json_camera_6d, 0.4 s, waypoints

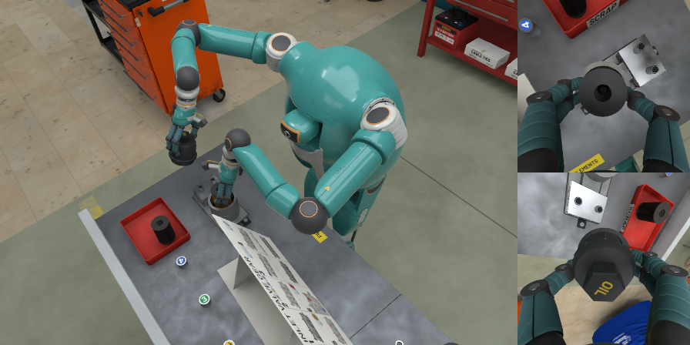R -242 -89 1429, -15 79 60, -52 45 -73, 71, tips 0 -45 145, 12 43 146, -12 43 146. L -119 63 1406, -26 64 72, -1 -75 66, 49, tips 0 33 145, 12 -33 146, -12 -33 146. Base. Camera 1202, -11 -65 -75
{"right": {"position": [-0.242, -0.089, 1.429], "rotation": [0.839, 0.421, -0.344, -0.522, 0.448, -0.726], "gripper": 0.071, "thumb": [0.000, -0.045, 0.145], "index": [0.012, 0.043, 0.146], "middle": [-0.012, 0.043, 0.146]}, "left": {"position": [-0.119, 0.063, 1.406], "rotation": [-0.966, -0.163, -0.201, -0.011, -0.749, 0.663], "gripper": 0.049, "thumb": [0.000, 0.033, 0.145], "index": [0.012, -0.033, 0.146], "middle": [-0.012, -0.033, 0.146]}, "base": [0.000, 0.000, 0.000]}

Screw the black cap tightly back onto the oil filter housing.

{"right": {"position": [-0.242, -0.089, 1.429], "rotation": [0.839, 0.421, -0.344, -0.522, 0.448, -0.726], "gripper": 0.056, "thumb": [0.000, -0.012, 0.138], "index": [0.012, 0.017, 0.142], "middle": [-0.012, 0.017, 0.142]}, "left": {"position": [-0.117, 0.060, 1.403], "rotation": [-0.966, -0.169, -0.195, -0.003, -0.750, 0.662], "gripper": 0.058, "thumb": [0.000, 0.038, 0.145], "index": [0.012, -0.038, 0.147], "middle": [-0.012, -0.038, 0.147]}, "base": [0.000, 0.000, 0.000]}
